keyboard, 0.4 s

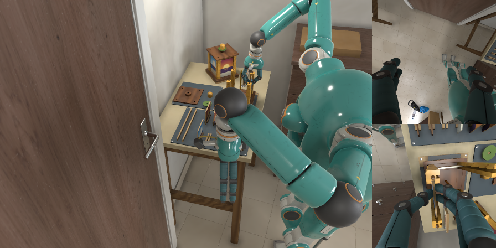R 267 979 1402, -7 100 1, -94 -7 32, 0, tips 0 -8 145, 12 7 147, -12 8 146. L 70 694 582, 0 100 1, 7 -1 100, 126, tips 0 75 145, 12 -74 147, -12 -74 147. Base. Camera 1111, -4 66 75, 100 5 0

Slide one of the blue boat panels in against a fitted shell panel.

R> z4 thumb 0 -15 5 index 0 15 5 middle 0 12 4
